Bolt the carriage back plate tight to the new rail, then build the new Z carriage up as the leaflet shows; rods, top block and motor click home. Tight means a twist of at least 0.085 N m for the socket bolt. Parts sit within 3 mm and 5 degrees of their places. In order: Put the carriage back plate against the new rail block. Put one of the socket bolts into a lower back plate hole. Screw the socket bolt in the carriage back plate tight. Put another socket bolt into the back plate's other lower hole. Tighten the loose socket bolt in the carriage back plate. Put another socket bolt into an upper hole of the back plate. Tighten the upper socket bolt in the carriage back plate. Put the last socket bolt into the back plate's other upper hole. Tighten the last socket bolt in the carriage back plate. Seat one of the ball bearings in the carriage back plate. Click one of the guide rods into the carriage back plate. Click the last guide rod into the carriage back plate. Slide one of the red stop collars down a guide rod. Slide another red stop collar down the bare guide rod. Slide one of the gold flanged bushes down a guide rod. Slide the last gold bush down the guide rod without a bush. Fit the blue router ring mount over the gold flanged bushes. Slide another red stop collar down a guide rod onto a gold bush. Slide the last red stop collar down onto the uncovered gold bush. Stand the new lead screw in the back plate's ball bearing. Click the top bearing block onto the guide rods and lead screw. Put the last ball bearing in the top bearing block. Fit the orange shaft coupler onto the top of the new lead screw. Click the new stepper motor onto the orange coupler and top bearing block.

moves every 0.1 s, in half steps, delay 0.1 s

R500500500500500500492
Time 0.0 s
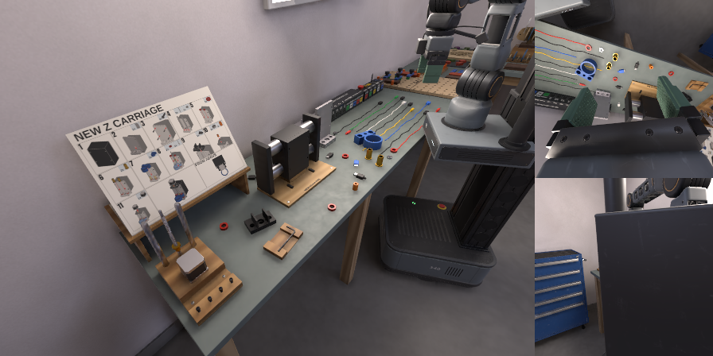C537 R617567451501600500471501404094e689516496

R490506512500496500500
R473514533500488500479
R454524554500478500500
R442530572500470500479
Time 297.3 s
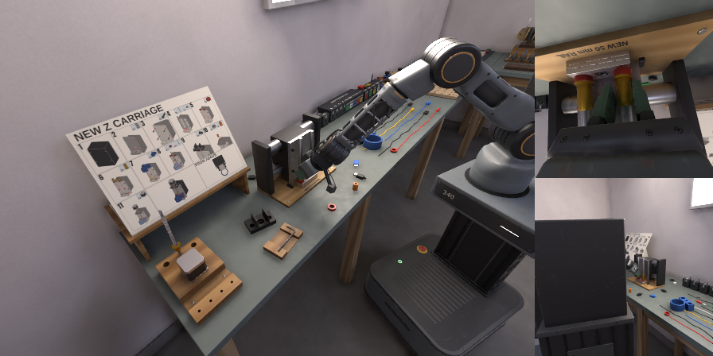C537 R522643441455576547429501429028e605546412

R523480476
R537472478498500500506
R548472497495502497500
R560474523491504493517
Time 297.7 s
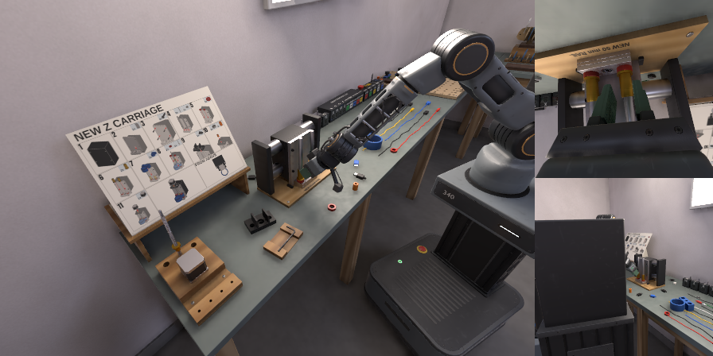C537 R527639437455576546429500429029e608541410

R574472545487508492500
R582474560484510490514
R583480566484510488500
R583488568484510488512
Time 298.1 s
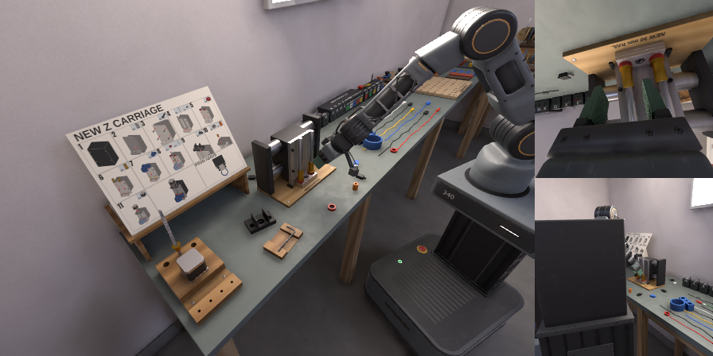C537 R545633448463584540425498434056e621530416

R583496568484510488500
R585508568484510486513
R583520566484510486500
R581528567484510486514
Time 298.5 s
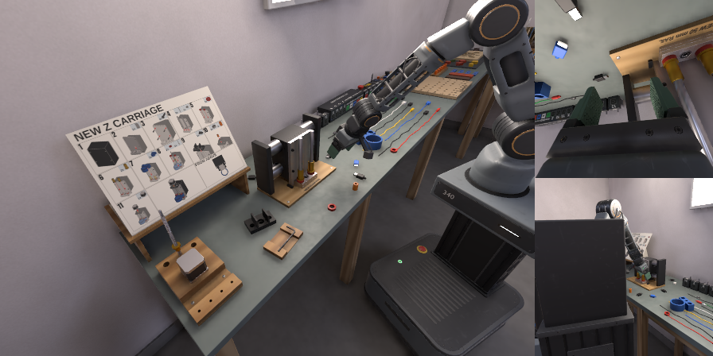C537 R561634461472590532421497439078e628527421

R581530567482510487500
R581526567482512487508
R581518568482512487500
R580510571482510487500
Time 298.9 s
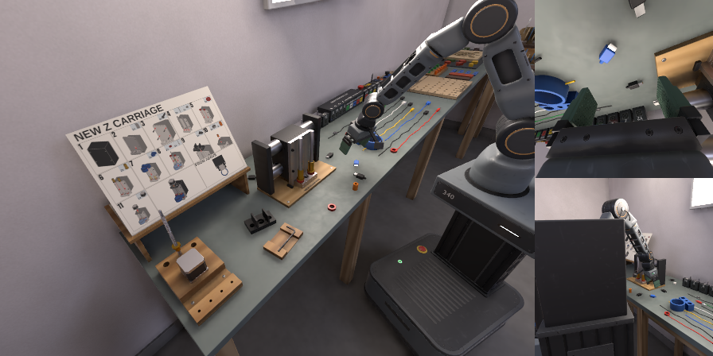C537 R580640476484597520415497448094e633528432

R578506575482510487500
R578504575484510486500
R576506575484510486500
R576508573484510488500
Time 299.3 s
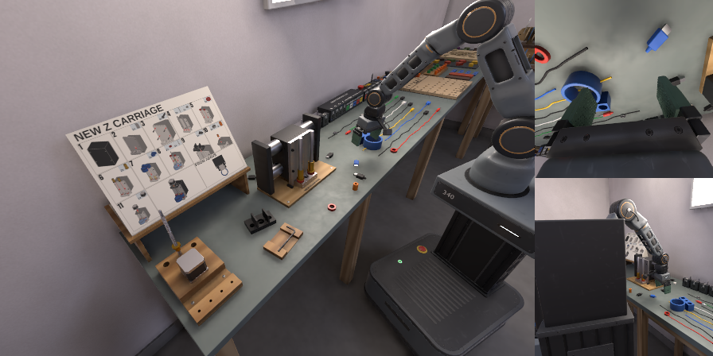C537 R597641492494600508411498454094e637530442

R574510574486508488500
R563514567491506491500
R543520554
R522518535500502498500
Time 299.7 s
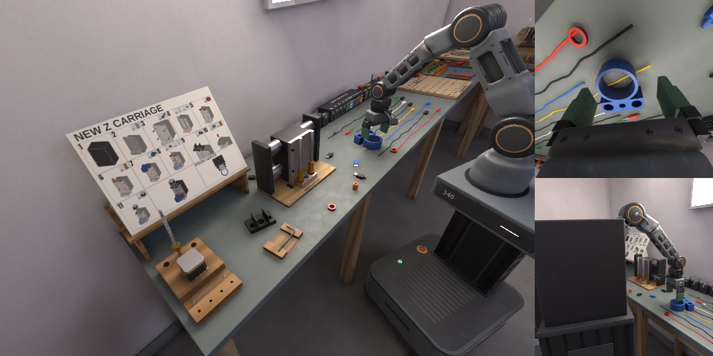C537 R610644506499600500409499458094e641536452

R508510515
hold
hold
hold
hold
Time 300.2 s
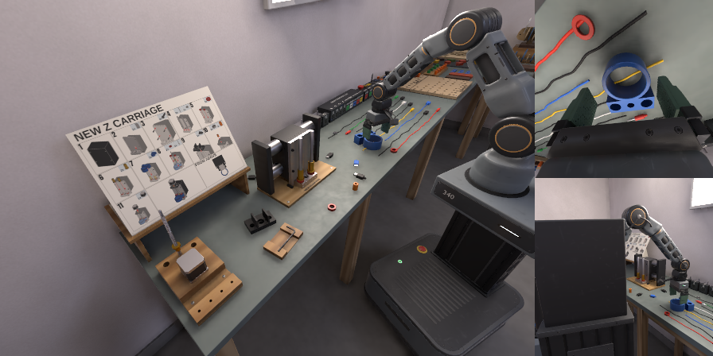C537 R611645508500600500409500459094e641537454

R494516501
R492532501
R494542501
R498544500
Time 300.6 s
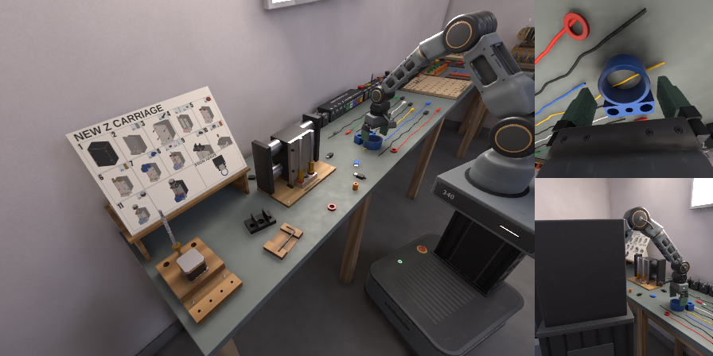C537 R610650508500600500409500459094e639539455

R498542500
R498536500
R500522500
hold
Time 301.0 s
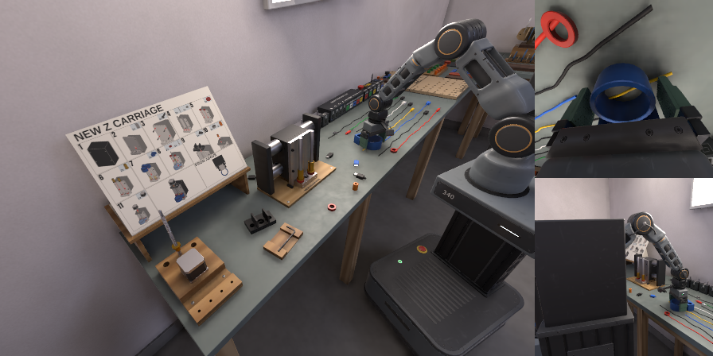C537 R610658508500600500409500459094e637544459

hold
R500498500500500500460
R500498500500500500460
R500500500500500500460
R500500500
hold
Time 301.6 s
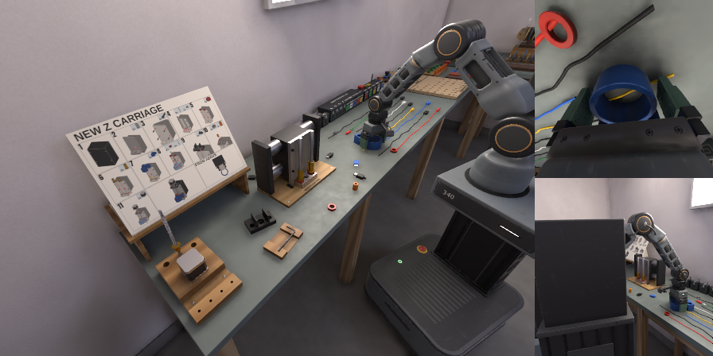C537 R610658508500600500409500459087e637544459

R500500500500500500460
R500500500500500500460
R500500500500500500490
R500500500500500500490
R500500500500500500490
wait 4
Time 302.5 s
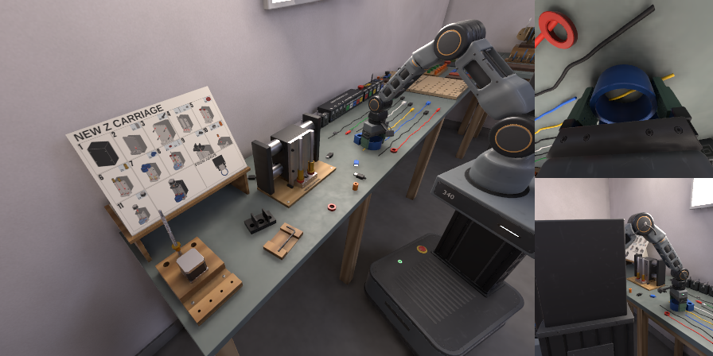C537 R610658508500600500409500459080e637544459

R495480497
R488458490
R471438472500498500500
R457428454500496500500
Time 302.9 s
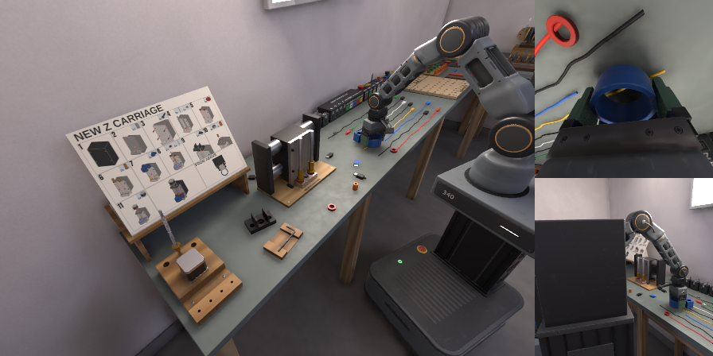C537 R607651505500600500409500458080e637540455

R447426443502494500500
R442428440500492502500
R440430438500490502500
R440432438500490500500
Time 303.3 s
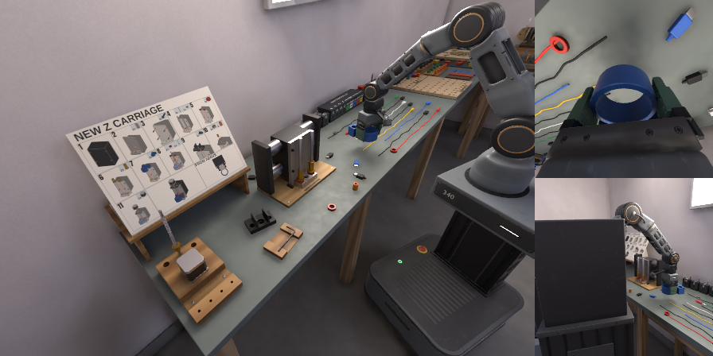C537 R595636493500600500411500453080e636531443

R440434438500490500500
R440434438500490500500
R438436437500488502500
R435438435500488502500
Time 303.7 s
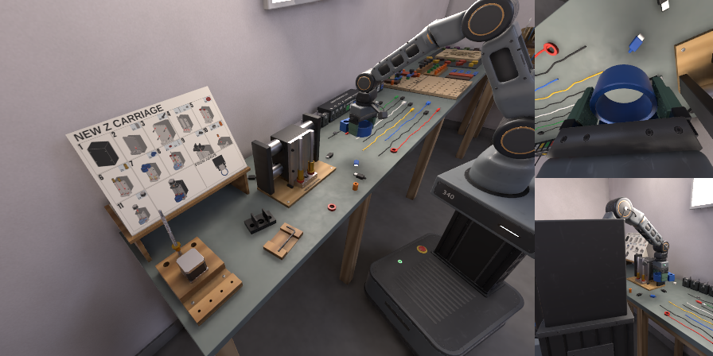C537 R584625482501600500415501448080e636528435

R434438437500488500500
R434438439500488500500
R434436441500488502500
R436434441500488502500
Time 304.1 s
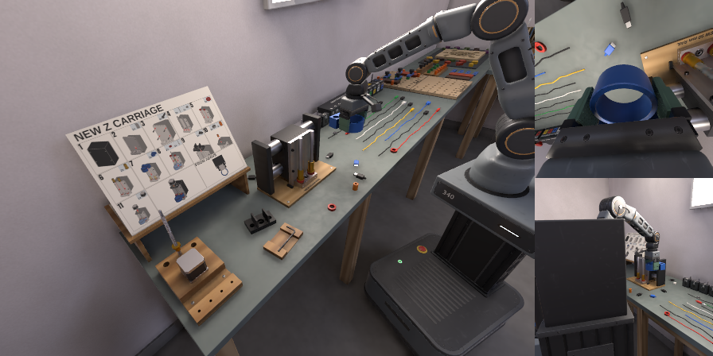C537 R568610467501600500420501439080e634525426

R434440437500490500500
R431452434500490500500
R427464430500490502500
R426472428500490502500
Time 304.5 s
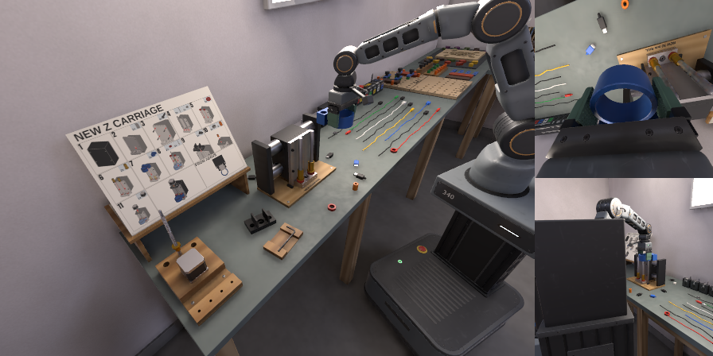C537 R556601455501600500425501434080e630526423

R424484427500490500500
R427492430500492500500
R443506444
R462514461500498502500
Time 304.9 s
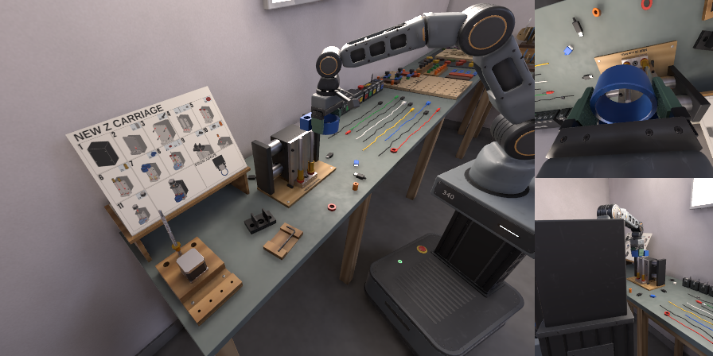C537 R540598440501600500429501429080e621531419

R481510483
R493502495
hold
R502498502500500502500
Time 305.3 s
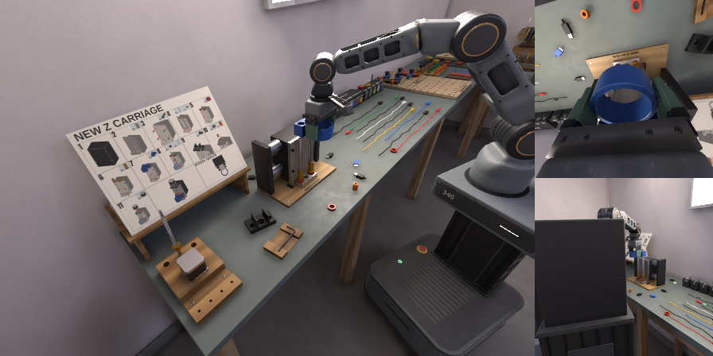C537 R536600436501600500429501429080e617534417

hold
R500496500
R500498500
R498512502
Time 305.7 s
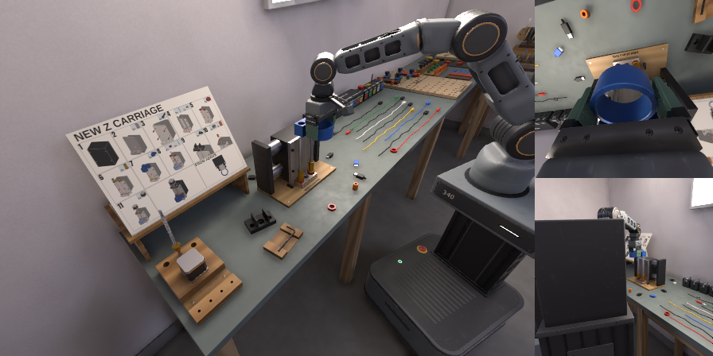C537 R536601436501600500429500429080e617534417

R499526504502498502500
R500534502
R502536500
R502548500
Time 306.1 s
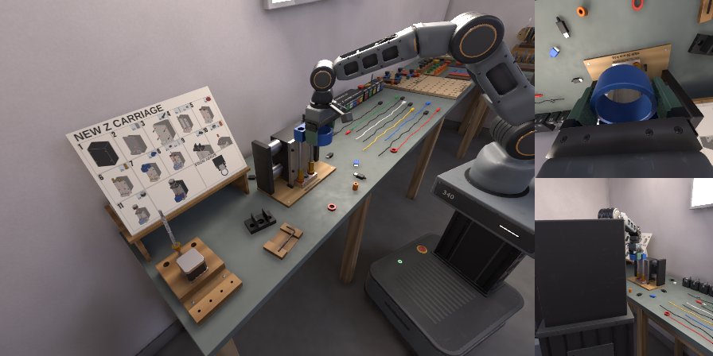C537 R536607437500600501430501429080e616534418

R500564500
R500574500
R500576500
R500572502
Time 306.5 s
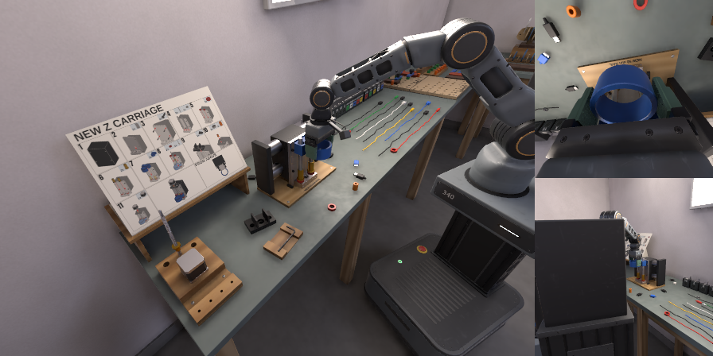C537 R536621437500600501430501429080e613537418

R498564502
R498550502
R500536500
R500524500
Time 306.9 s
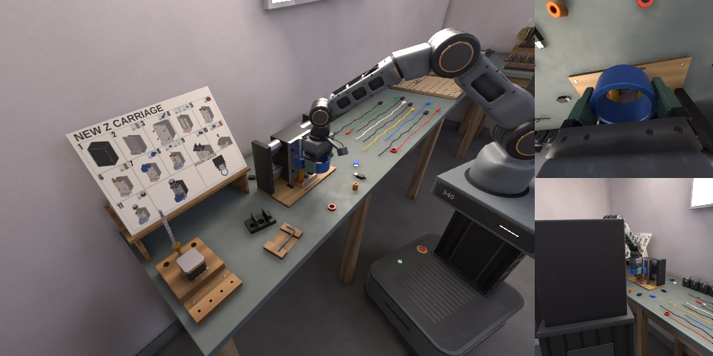C537 R536634437500600501430501429080e609542420

R500514500
R500506500
hold
hold
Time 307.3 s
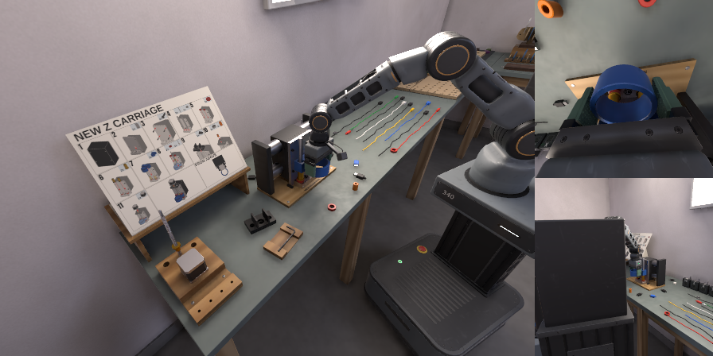C537 R536637437500600501430501429080e607544420

R500512500
R500526500
R500532500
R500528500
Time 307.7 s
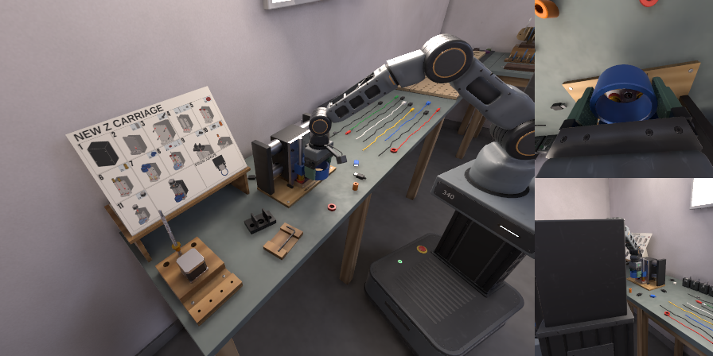C537 R536641437500600501430501429080e606545420

R500524500
R500516500
R500506500
hold
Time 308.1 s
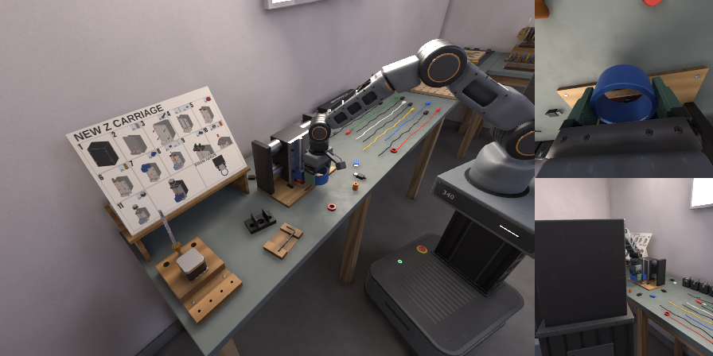C537 R536646437500600501430501429080e604548421

R500498500
hold
R500500500500500500510
R500500500500500500509
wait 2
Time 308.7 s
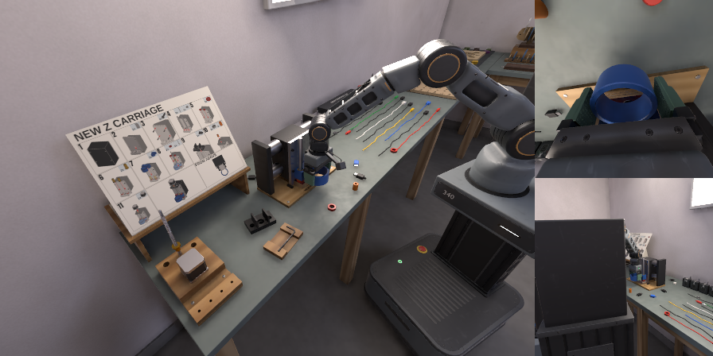C537 R536646437500600501430500429090e604548421

R502496500
R507478495
R514458488500500500495
R517450481
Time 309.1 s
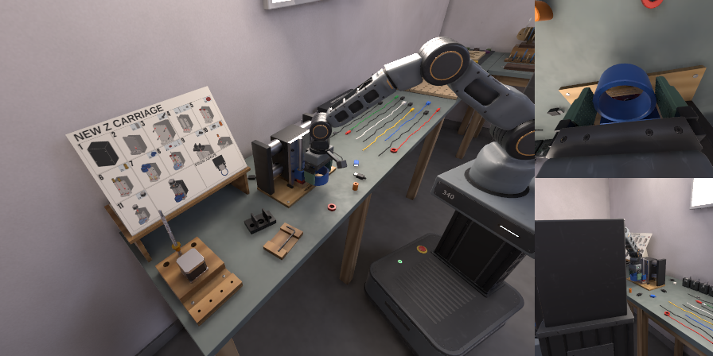C537 R537642436500600501430500429084e606545420

R520458473500500500480
R525474454502498502500
R530488433505494505464
R530508419505492507500
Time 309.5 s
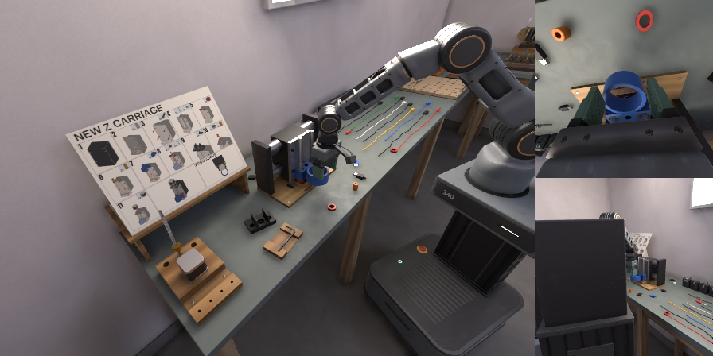C537 R542636429499600502431500428061e611539417

R524528417507490509500
R515550427507490509500
R509564440507492509500
R504564463505494507500
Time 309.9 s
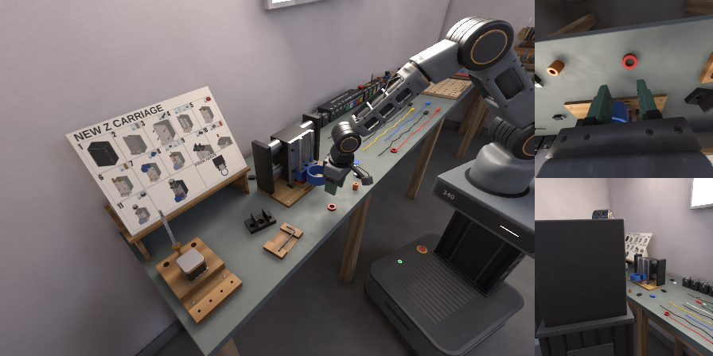C537 R546643413492599507436500423039e613536408

R501552482
R499528494
hold
R500500500
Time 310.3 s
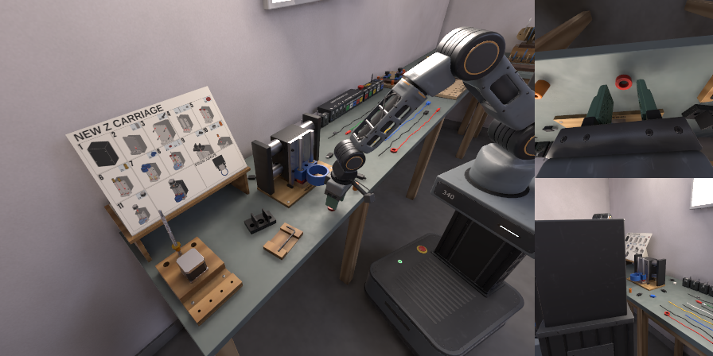C537 R546652409489599509438500422039e609540405

hold
R500502500
R500516502
R500530502
R500536502
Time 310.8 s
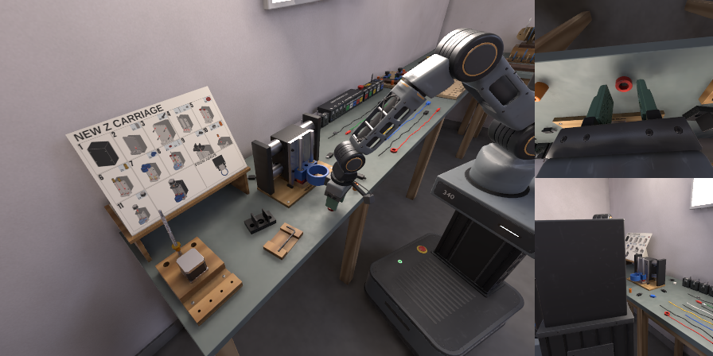C537 R546654409489599509437500422039e609541405

R500532500
R500520500
hold
R498502500500500500497
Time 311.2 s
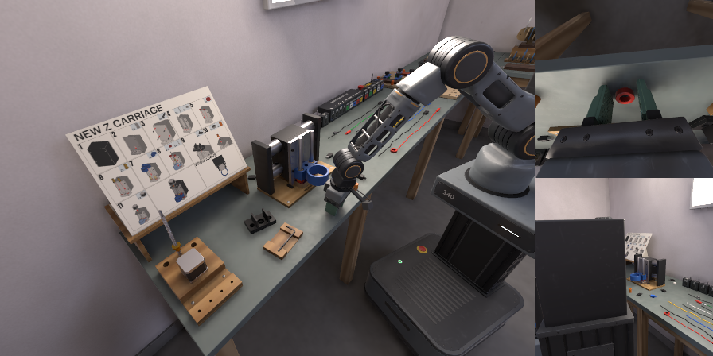C537 R546660409489599509437500422039e605544405

hold
hold
hold
R498502500500500502497
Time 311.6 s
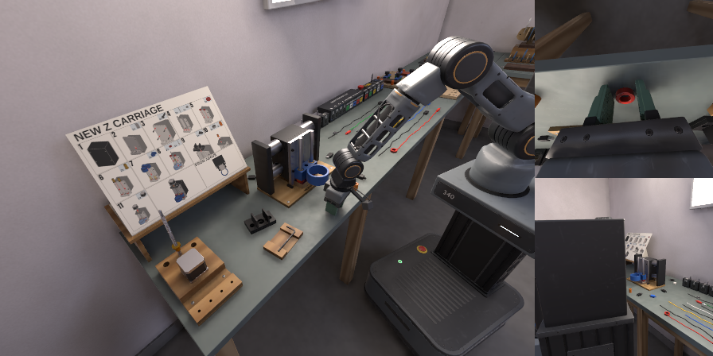C537 R546660409490599509437500422036e605544405

hold
R498502498500498500497
hold
R500502498500500502497
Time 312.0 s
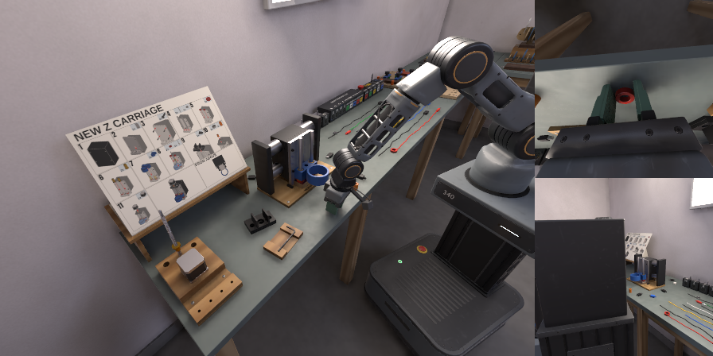C537 R546660409490599509438501422030e605544405

hold
R500502500
R500502500500500500497
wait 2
R498476502
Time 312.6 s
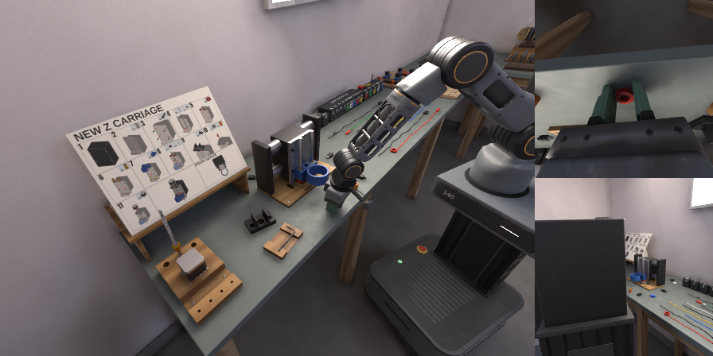C537 R546660409489599509438500422028e605544405

R499446506
R497420521
R495410535500502500500
R492406542500504500500
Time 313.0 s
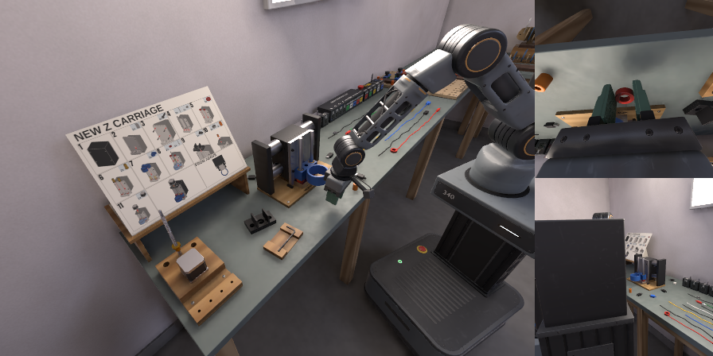C537 R546647412489599509438500422028e610539406

R490404542500506500500
R488404542500508500500
R486406543500508500500
R485410549500508500500
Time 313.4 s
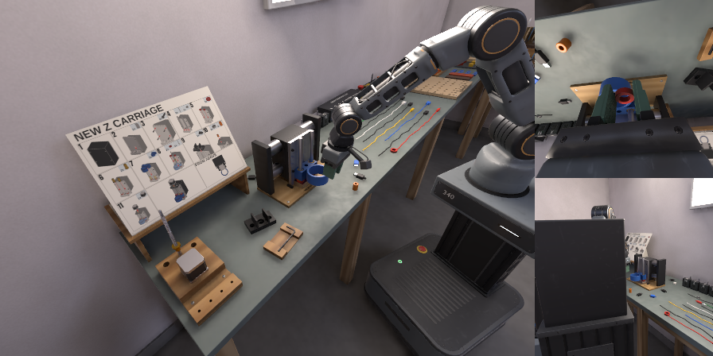C537 R544627421489599509434500425028e619531410

R482414557500506500500
R478424568500506500500
R475434575502506498500
R472446579
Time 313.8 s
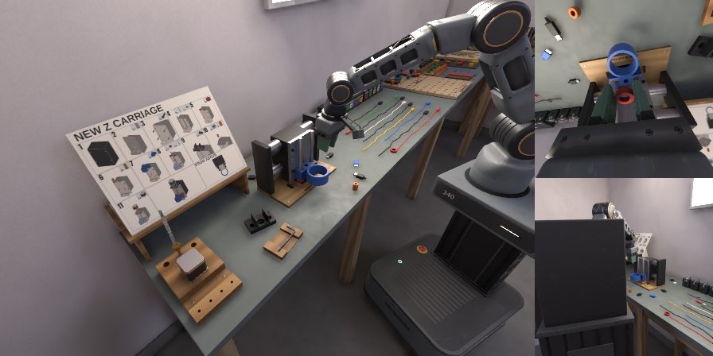C537 R540610434489599510430499428028e623529414

R470456581
R476476566
R483496547500500502500
R491504524
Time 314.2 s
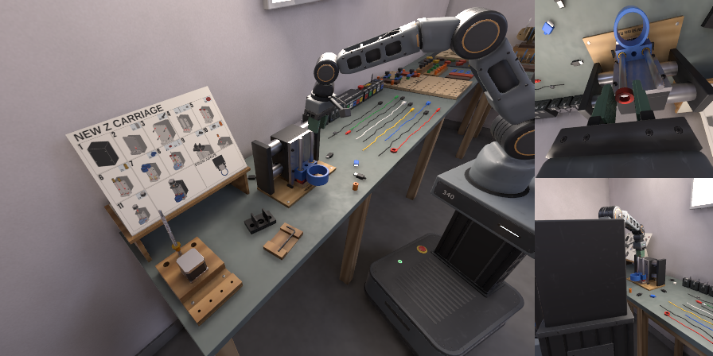C537 R534602450490599510430500429028e618534421

hold
hold
R500500498
hold
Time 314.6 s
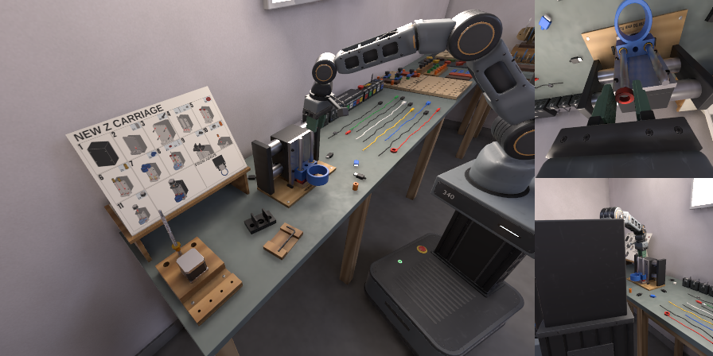C537 R534603451490599510430500429028e618534421

hold
R498512500
R496524501500500498500
R496530501
R498530500
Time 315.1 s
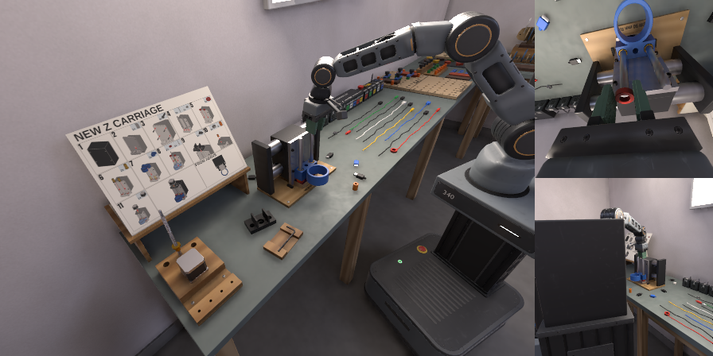C537 R533606451490599510430500429028e617535421

R500526500505500505500
R498522500512500512500
R498516500519500519500
R498516502524500525500
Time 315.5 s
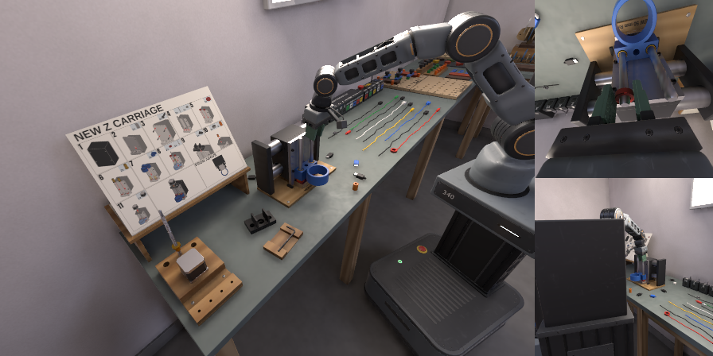C537 R533611451485598516430501429028e617535421

R498514502526500526500
R498514502526500526500
R498514502526500526500
R498514502524500527500
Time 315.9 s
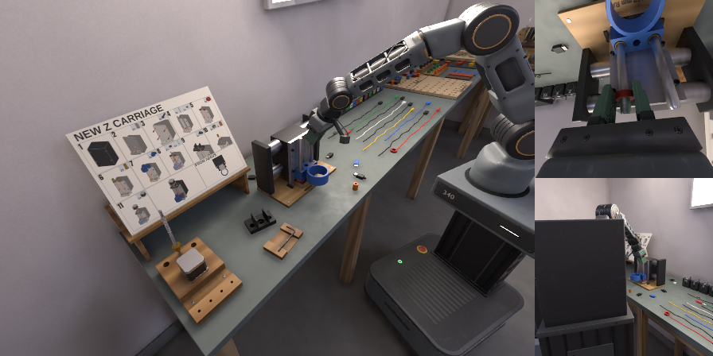C537 R533614452467588534430501429028e621530417

R498514502524500525500
R498516500522500523500
R498532498
R500552498500500502500
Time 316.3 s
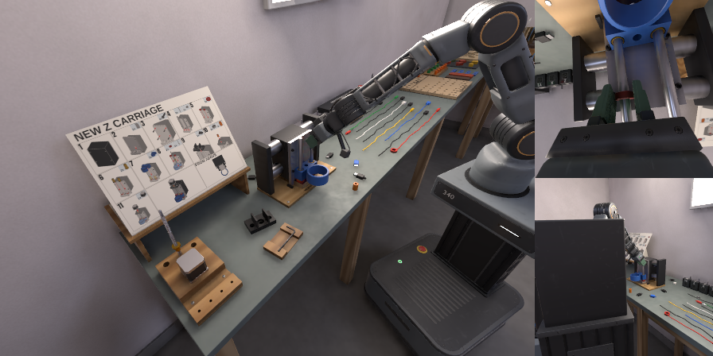C537 R532619452453575547430500429029e622530415

R500566500
R500568500
R500556500
R500542500
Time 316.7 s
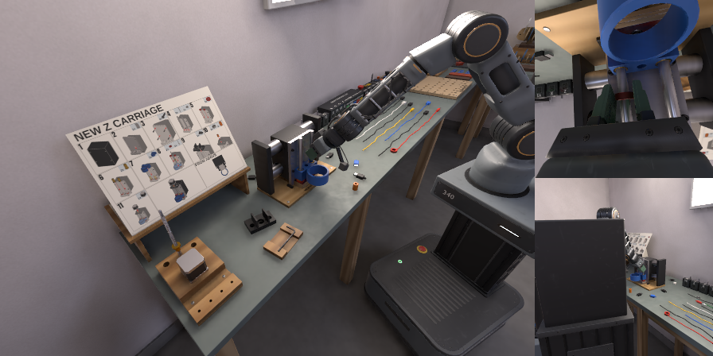C537 R533632452454576546430500429028e615535416

R500522500
R500508500
hold
hold
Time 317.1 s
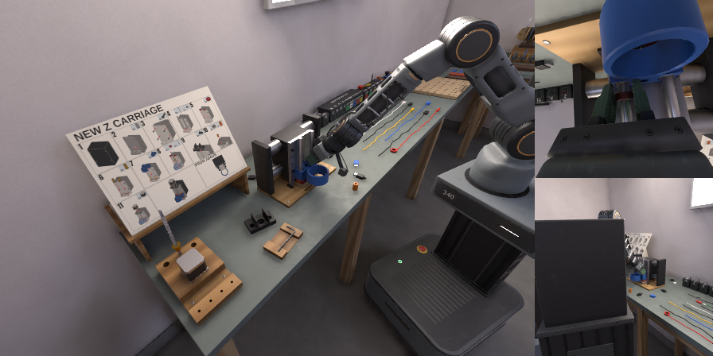C537 R533635452454576546430500429028e614537417

R500500500500500500506
hold
hold
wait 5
R507492493
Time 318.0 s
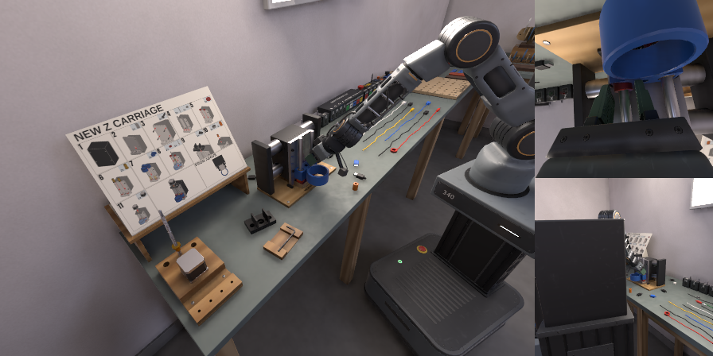C537 R533635452454576546430500429034e614537417

R525480476
R552470468496508499500
R580468478490520500500
R597476499488530500500
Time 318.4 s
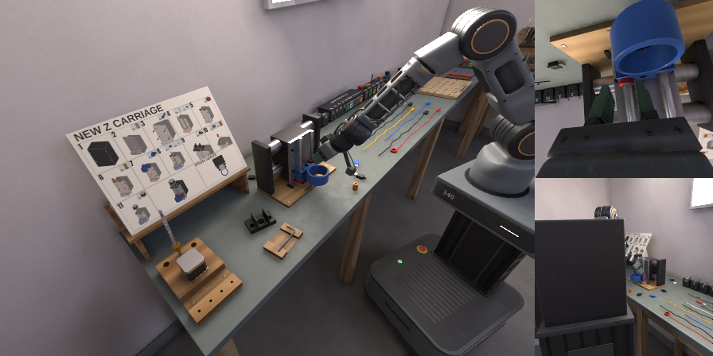C537 R543630447457577547425498434034e622530414

R603490525486536500500
R600502543484538498503
R593510553484538498500
R585516556486536498500
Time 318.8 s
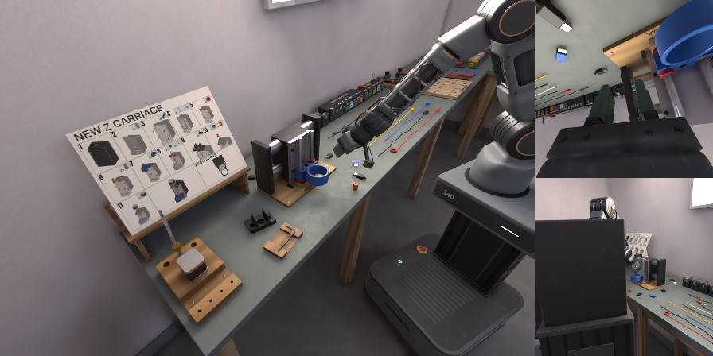C537 R561629452468582548412493453034e630524414

R581520556486536500500
R575522555486538500500
R571524552486536500500
R568524548484536498500
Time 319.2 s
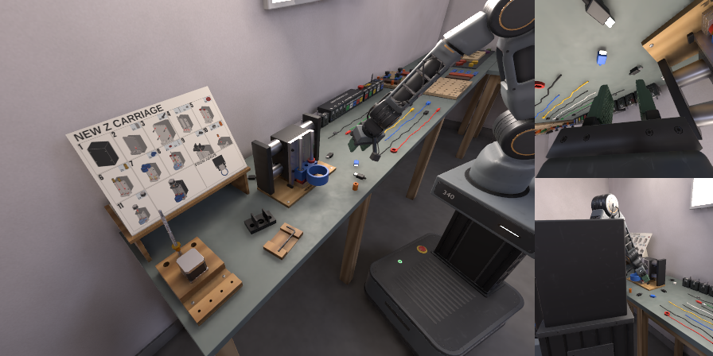C537 R580634465481587545402489482037e636523420

R568518546484536498500
R565512543486536498500
R567510540486536500500
R567508538486536500500
